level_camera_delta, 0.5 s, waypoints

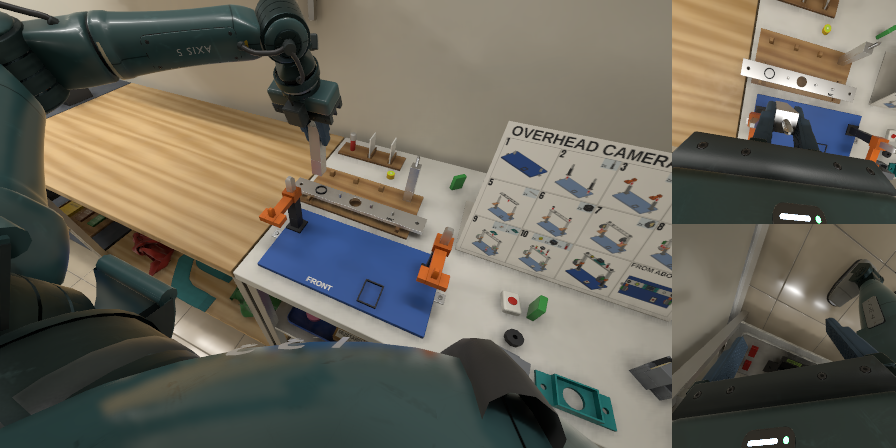R 366 898 -136, 1 100 0, -97 1 -26, 110. L -36 293 489, 16 93 33, 90 0 -43, 24. Base. Head 26 49. Camera 1328, 0 75 66, 100 0 0

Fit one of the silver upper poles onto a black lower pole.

R500500500500500500500 L447478463499499500476
